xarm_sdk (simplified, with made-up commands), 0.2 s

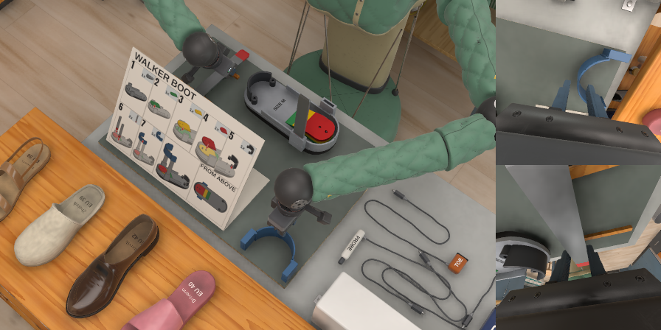R 564 -175 75, -49 8 -87, -15 -99 0, 31. L 910 210 101, 0 0 -100, 99 -15 0, 30. Camera 1565 444 1673, -42 -22 -88, -51 86 2
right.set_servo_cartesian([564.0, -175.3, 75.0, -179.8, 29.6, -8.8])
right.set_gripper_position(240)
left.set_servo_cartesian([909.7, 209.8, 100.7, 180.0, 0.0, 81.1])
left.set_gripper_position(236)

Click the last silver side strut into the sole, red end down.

right.set_servo_cartesian([552.1, -149.3, 114.9, -179.8, 17.5, -8.8])
right.set_gripper_position(124)
left.set_servo_cartesian([908.8, 210.5, 101.4, 179.9, 0.0, 81.2])
